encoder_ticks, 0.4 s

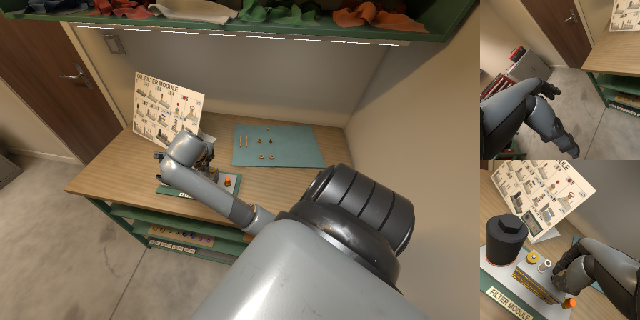R joints 5 10 -15 121 -25 -108 60, 482 -281 127, 0 0 -100, 59 -81 0, 3, tips 17 35 123, 24 51 124, 6 57 124, -14 43 57. L joints 20 47 -7 128 39 -97 36, 541 273 254, 0 0 -100, -100 0 0, 96, tips 17 13 122, 29 -106 123, 6 -107 125, -18 -107 121. Torso joints 731. Base. Head -48 48. Camera 102 -58 624, 45 -50 -74, -74 -67 0
2101,2166,1879,3428,1765,820,2730,3,17,35,123,24,51,124,6,57,124,-14,43,57,2273,2585,1973,3507,2493,945,2459,96,17,13,122,29,-106,123,6,-107,125,-18,-107,121,731,0,0,2048,1501,2595

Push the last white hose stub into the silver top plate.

2116,2164,1884,3437,1765,798,2717,0,17,42,121,24,51,124,6,51,121,-13,42,57,2273,2585,1973,3506,2493,946,2458,96,17,13,122,29,-106,123,6,-107,125,-18,-107,121,730,0,0,2048,1502,2595
